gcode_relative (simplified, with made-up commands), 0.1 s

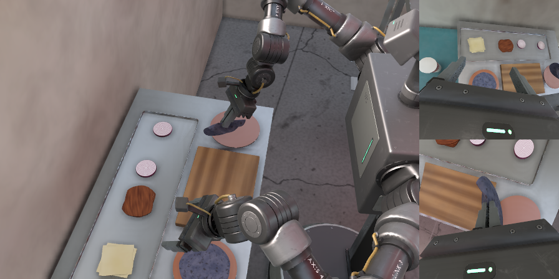R 510 -106 143, 44 18 -88, 39 -92 0, 4. L 582 338 278, 61 -29 -74, -36 -93 7, 99. Camera 471 803 1136, 6 -64 -76, -99 -10 0

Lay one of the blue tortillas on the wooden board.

T1 G91 G1 X9.1 Y21.9 Z-2.6 A0.2 B-0.3 C3.4 S6.1
T2 G91 G1 X11.6 Y2.9 Z-12.2 A1.0 B0.8 C3.5 S95.9
